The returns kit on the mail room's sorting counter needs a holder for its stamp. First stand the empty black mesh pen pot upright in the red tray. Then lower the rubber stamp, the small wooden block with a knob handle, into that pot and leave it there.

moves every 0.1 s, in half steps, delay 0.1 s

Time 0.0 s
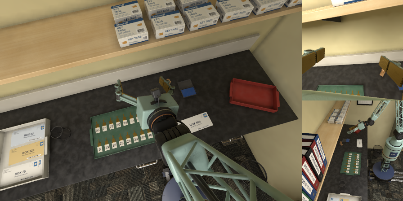C567 R483629328466543584593529523176e539494198

hold
R500502500
R500510500e500510500
R500522500e501522498
R500532500e501534498
R500538500e500540500
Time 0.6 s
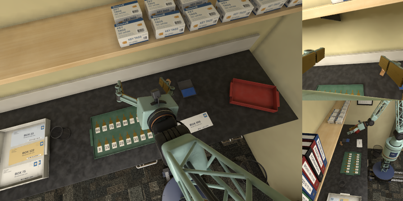C567 R483632328466543583593529523176e539498198

R500548500e498544506
R500554500e496546511
R500548500e498544506
R500540500e500542500
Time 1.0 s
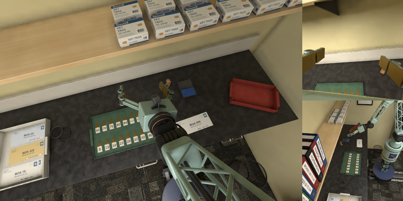C567 R483643328466543583593529523176e538508200

R500540500e501540498
R500542500e500542500
R500544500e499542502
R500540500e500542500
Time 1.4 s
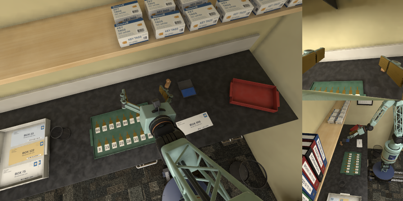C567 R483652328466543584593529523176e538517200

R500542500e500542500
R500540500e501540498
R500540500e500540500
R500540500e501540498
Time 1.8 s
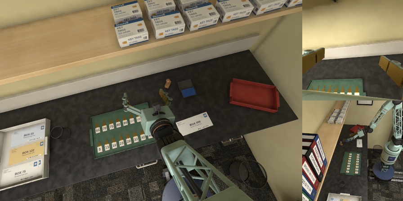C567 R483662328466543584593529523176e538526200

R500540500e501542498
R500540500e501542498
R500540500e501540498
R500540500e501540498
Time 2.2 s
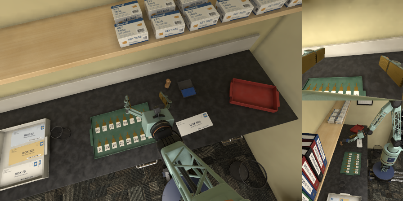C567 R483671328466543584593529523176e538535200

R500540500e501540498
R500542500e500542500
R500542500e500542500
R500538500e501540496
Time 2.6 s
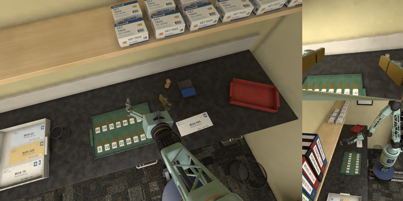C567 R483679328466543584593529523176e538544200

R500528500e507536488
R500518500e507526488
hold
hold
